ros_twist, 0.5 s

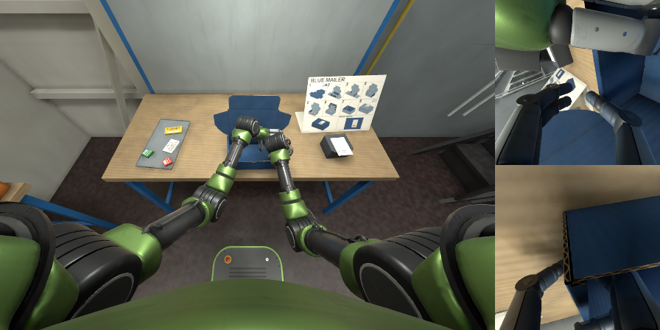R 611 -146 826, 37 17 -91, -4 99 17, 8, tips 0 -15 144, 12 10 143, -12 11 146. L 672 -161 910, 22 -88 -42, 31 47 -82, 20, tips 0 21 147, 12 -16 147, -12 -16 147. Base. Head 0 58. Camera 100 0 1556, 53 0 -85, 0 -100 0

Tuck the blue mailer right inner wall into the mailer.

right_twist: {linear: {x: -0.002, y: 0.002, z: 0.011}, angular: {x: 0.03, y: 0.02, z: -0.04}}
right_gripper: {position: 0.038}
right_thumb: {thumb_x: 0.000, thumb_y: -0.027, thumb_z: 0.003}
right_index: {index_x: 0.000, index_y: 0.028, index_z: 0.006}
right_middle: {middle_x: 0.000, middle_y: 0.028, middle_z: 0.000}
left_twist: {linear: {x: 0.000, y: 0.000, z: 0.000}, angular: {x: 0.00, y: 0.00, z: 0.00}}
left_gripper: {position: 0.028}
left_thumb: {thumb_x: 0.000, thumb_y: -0.009, thumb_z: -0.003}
left_index: {index_x: 0.000, index_y: 0.000, index_z: 0.000}
left_middle: {middle_x: 0.000, middle_y: 0.000, middle_z: 0.000}
cmd_vel: {linear: {x: 0.000, y: 0.000}, angular: {z: 0.000}}
head: {pan: 0.00, tilt: 0.00}
